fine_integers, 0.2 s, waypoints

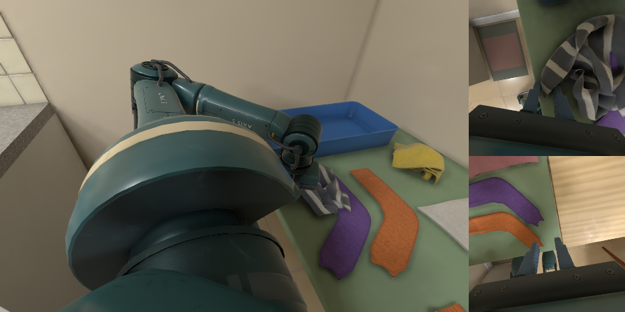R 388 -201 202, -1 0 -100, 0 -100 0, 30. L 270 413 21, 5 17 -98, 91 -41 -2, 25. Base. Head 75 38. Camera 52 83 444, 21 76 -62, 97 -26 0
38804,-20078,20223,-31405,44,130,2964,27030,41350,2109,-25364,-16307,-2111,2462,0,0,0,13066,6646

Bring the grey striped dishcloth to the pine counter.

38805,-20079,20223,-31405,45,129,2964,27043,41346,2137,-25368,-16307,-2121,1597,1,4,-1,13040,6651
